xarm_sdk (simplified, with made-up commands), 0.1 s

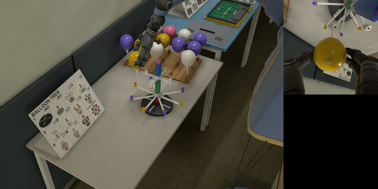R 828 -228 1065, 37 24 -90, -56 83 -1, 85, tips 0 -57 177, 15 51 178, -15 50 178. Base. Camera 217 1142 2138, 29 -69 -67, -92 -39 -1
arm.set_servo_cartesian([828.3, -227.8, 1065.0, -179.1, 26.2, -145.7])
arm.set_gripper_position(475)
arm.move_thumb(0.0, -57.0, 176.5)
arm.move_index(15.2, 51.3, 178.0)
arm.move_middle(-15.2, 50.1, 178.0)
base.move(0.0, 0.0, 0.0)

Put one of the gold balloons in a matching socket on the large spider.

arm.set_servo_cartesian([803.7, -177.3, 1071.1, -179.0, 26.6, -145.8])
arm.set_gripper_position(392)
arm.move_thumb(0.0, -44.5, 175.8)
arm.move_index(15.2, 40.9, 177.0)
arm.move_middle(-15.2, 40.4, 177.4)
base.move(0.1, 0.0, 0.0)
